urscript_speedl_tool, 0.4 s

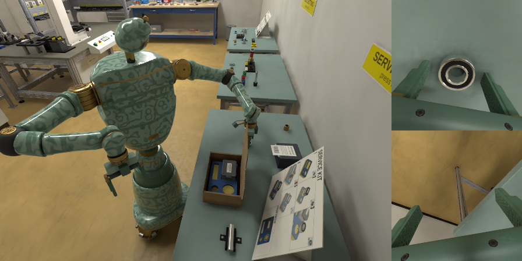R -278 662 508, 12 98 -18, 83 0 56, 110. L 274 833 928, 0 100 -1, 18 1 98, 77. Base. Camera 853, -2 62 78, 100 4 0

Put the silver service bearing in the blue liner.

speedl(in_tool([0.000, 0.000, 0.000, 0.00, 0.00, 0.00]), a=5) # right
rq_move(0) # right
speedl(in_tool([-0.001, 0.000, 0.001, 0.00, 0.01, 0.00]), a=5) # left
rq_move(159) # left
set_base([0.000, 0.000, 0.000])
